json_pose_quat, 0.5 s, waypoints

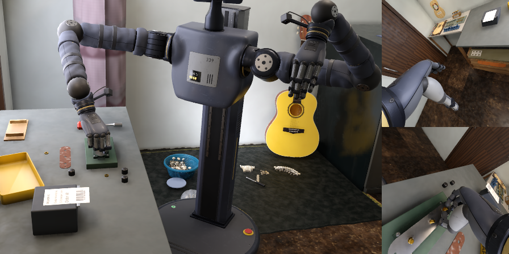R 507 -176 36, 0 -1 -100, 37 93 -1, 6, tips 18 32 107, 18 63 108, 6 43 74, -10 40 66, -22 39 59. L 374 410 346, 0 0 -100, -100 0 0, 96, tips 15 12 123, 21 -106 124, 4 -106 125, -13 -107 122, -28 -104 102. Camera 1607 669 740, -83 -39 -40, -45 89 6
{"right": {"position": [0.507, -0.176, 0.036], "rotation": [0.001, -0.190, -0.982, 0.003], "gripper": 0.006, "thumb": [0.018, 0.032, 0.107], "index": [0.018, 0.063, 0.108], "middle": [0.006, 0.043, 0.074], "ring": [-0.010, 0.040, 0.066], "little": [-0.022, 0.039, 0.059]}, "left": {"position": [0.374, 0.410, 0.346], "rotation": [0.000, 0.707, -0.707, 0.000], "gripper": 0.096, "thumb": [0.015, 0.012, 0.123], "index": [0.021, -0.106, 0.124], "middle": [0.004, -0.106, 0.125], "ring": [-0.013, -0.107, 0.122], "little": [-0.028, -0.104, 0.102]}}

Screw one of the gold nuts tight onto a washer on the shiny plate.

{"right": {"position": [0.505, -0.174, 0.035], "rotation": [0.000, 0.262, -0.965, 0.003], "gripper": 0.007, "thumb": [0.018, 0.031, 0.106], "index": [0.018, 0.062, 0.107], "middle": [0.006, 0.044, 0.074], "little": [-0.021, 0.039, 0.059]}, "left": {"rotation": [0.000, 0.708, -0.706, 0.000]}}
